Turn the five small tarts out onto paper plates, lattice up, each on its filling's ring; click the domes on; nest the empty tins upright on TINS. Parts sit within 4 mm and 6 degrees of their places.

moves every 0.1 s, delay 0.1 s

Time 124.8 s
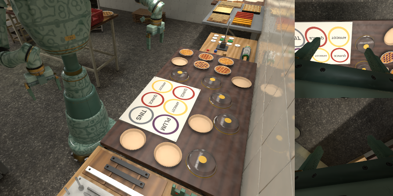C541 R378646432499600501579500562110e318612465 L512625520500600499567501574110e491572589

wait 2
L500500498499500499500
L501502495498499498500
L502503492497499497500
L503504488496499495500
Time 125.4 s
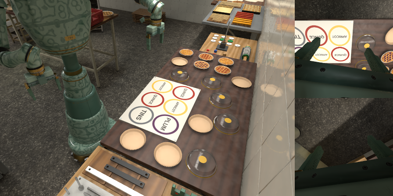C541 R378646432499600501579500562110e318612466 L513626518502600497566501575110e490573589

L503504485495499493500e499503497
L503504481493499492500e499503497
L504504477491500491500e498506496
L504504473490500490500e497508496
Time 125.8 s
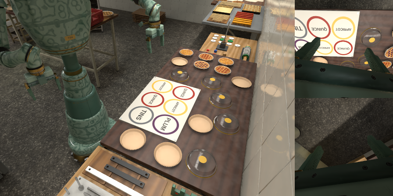C541 R378646432499600501579500562110e318612466 L514628509513598487565501576110e490575587

L504501469488501488500e497508495
L503498464485502487500e497509495
L502493460483504486500e496510495
L500487456482507485500e496509494
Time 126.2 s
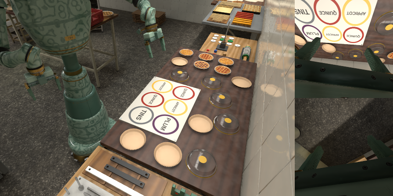C541 R378646432499600501579500562110e318612465 L516627494530589466568505573110e488579584

L499479452480510483500e497507493
L496470448478513480500e499505493
L493459446477517477500e501501492
L488446444477523473500e504495490
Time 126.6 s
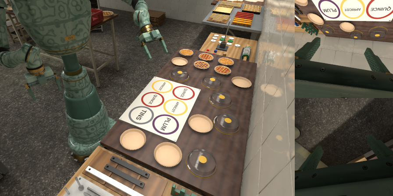C541 R378646432499600501579500562110e318612465 L514615472542563435582505557110e488581581

L482434445479528468500e507489489
L476428451481531463500e511482489
L469427460484533459500e513476490
L462433470488534455500e513472492
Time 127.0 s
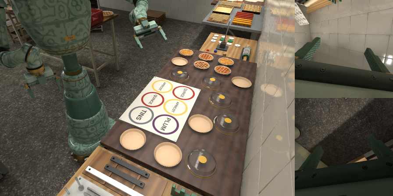C541 R378646432499600501579500562110e318612465 L504586451528521406593468520110e492574575

L458442480490534453500e513468494
L455455491493535452500
L454471502496534451500
L458486512499533452500
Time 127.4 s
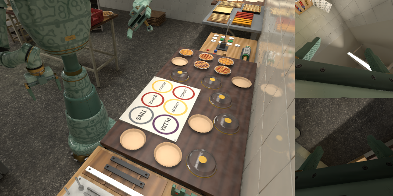C541 R378646432499600501579500562110e318612465 L484566447485504401550414489110e497560573

L465500520502533454500
L474511526505532457500
L484520531509529460500e502475504
L495524534512527464500e501477503
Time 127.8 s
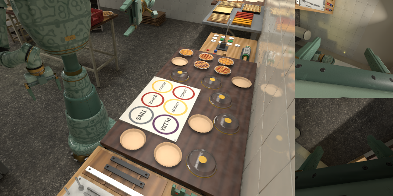C541 R378646431499600501579500562110e318612466 L473570457452531418480405476110e499546575

L505525536515524467500
L514523536517520470500
L521520536519516472500
L527515535520512474500
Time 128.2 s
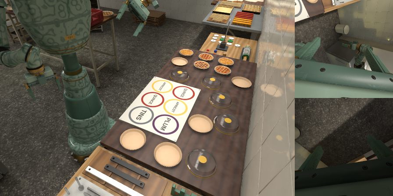C541 R378646432499600501579500562110e318612466 L478581472454569445433432470110e499536575

L532510534520508476500e498480498
L534504532519505479500e498483497
L533499530518502481500e498485497
L532495527516499483500e498485497
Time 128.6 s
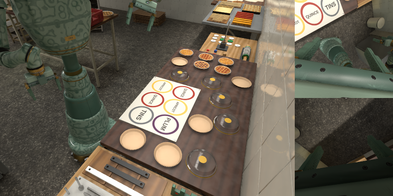C541 R378646431499600501579500562110e318612465 L492583486477593470413467463110e498529575

L529493524514498485500e498487497
L525491521512497487500e498488498
L521491517510497489500e498490498
L517491514508497491500
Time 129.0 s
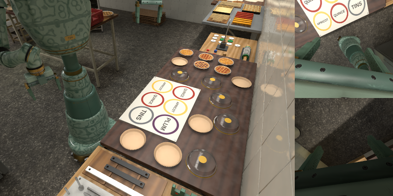C541 R378646432499600501579500562110e318612466 L503580495497599486411491456110e497524574

L512493511506498494500
L507495507504498496500
L503497503
L501499501
